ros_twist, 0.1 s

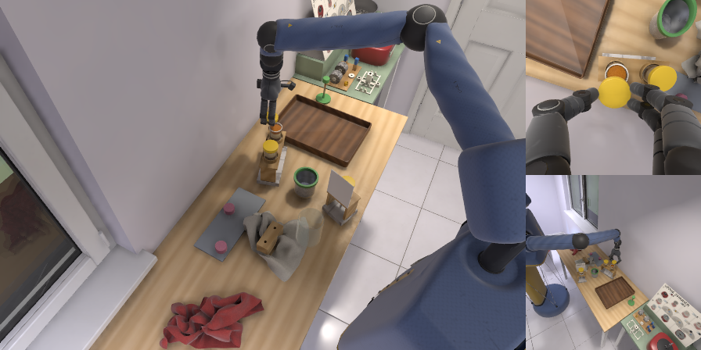R 929 -164 238, 0 1 -100, -70 71 1, 49, tips 0 -36 176, 15 36 178, -15 35 178. Base. Camera 26 481 1294, 51 -34 -79, -56 -83 0

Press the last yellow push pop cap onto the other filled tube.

twist: {linear: {x: 0.002, y: -0.002, z: -0.016}, angular: {x: 0.00, y: 0.00, z: 0.00}}
gripper: {position: 0.034}
thumb: {thumb_x: 0.000, thumb_y: 0.000, thumb_z: 0.000}
index: {index_x: 0.000, index_y: 0.000, index_z: 0.000}
middle: {middle_x: 0.000, middle_y: 0.000, middle_z: 0.000}
cmd_vel: {linear: {x: 0.000, y: 0.000}, angular: {z: 0.00}}
